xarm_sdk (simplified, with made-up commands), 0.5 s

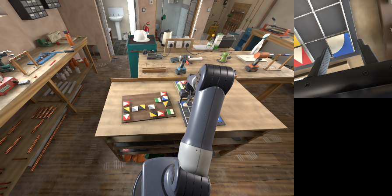R 571 -156 48, 0 1 -100, -3 100 1, 58. Base. Camera 22 152 674, 69 -1 -72, -1 -100 0
arm.set_servo_cartesian([570.8, -155.8, 47.7, 179.6, 0.1, -178.1])
arm.set_gripper_position(448)
base.move(0.0, 0.0, 0.0)

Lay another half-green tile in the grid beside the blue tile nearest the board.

arm.set_servo_cartesian([589.7, -69.3, 67.2, 179.7, 0.5, -175.2])
arm.set_gripper_position(425)
base.move(-0.2, -0.2, 0.0)
